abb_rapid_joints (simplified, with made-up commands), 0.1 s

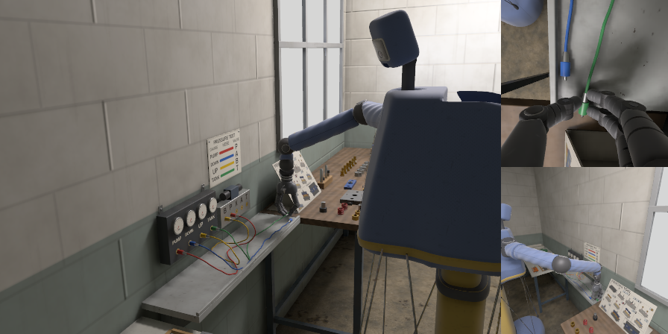R joints 90 67 -114 84 -66 1 107, 708 -681 30, 0 -1 -100, 100 -1 0, 7, tips 0 -16 175, 15 13 177, -15 14 177. Torso joints 828. Base. Camera -99 1441 841, 42 -88 -24, -91 -42 -4
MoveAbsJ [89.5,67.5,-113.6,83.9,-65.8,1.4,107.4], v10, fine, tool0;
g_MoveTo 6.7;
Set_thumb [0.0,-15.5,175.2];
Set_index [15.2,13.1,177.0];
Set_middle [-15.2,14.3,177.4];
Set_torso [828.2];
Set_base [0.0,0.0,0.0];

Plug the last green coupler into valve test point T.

MoveAbsJ [91.4,69.6,-112.9,90.4,-65.5,-4.5,107.0], v300, fine, tool0;
g_MoveTo 0.0;
Set_thumb [0.0,15.6,157.8];
Set_index [15.2,-10.4,165.5];
Set_middle [-15.2,-10.7,165.7];
